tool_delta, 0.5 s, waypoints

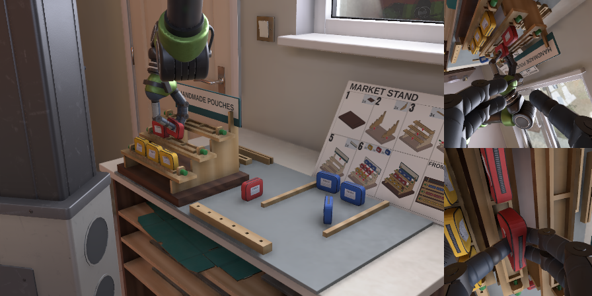R -141 381 1320, 29 95 14, 76 -31 57, 8, tips 0 -14 145, 12 11 146, -12 12 146. L -426 245 1409, 92 38 -10, 27 -41 87, 25, tips 0 22 146, 12 -20 147, -12 -20 147. Base. Camera 1419, -1 33 94, 100 3 0

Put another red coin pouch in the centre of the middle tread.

R500493512492498501497t500502499i500499500m500499500 L500500500500500500499t500500500i500500500m500500500 B500500500
